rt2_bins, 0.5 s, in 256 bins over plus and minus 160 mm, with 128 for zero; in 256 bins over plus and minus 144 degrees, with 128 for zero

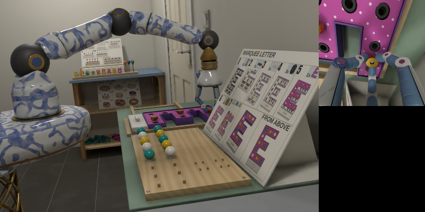R 634 -168 30, 0 0 -100, 72 -69 0, 19, tips 0 -17 146, 16 8 145, -15 10 146. Base. Camera -129 -1035 304, 51 83 -21, 84 -54 -7

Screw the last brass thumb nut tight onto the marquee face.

0 128 128 127 128 128 71 248 128 128 128 128 128 128 128 128 128 128 128 128
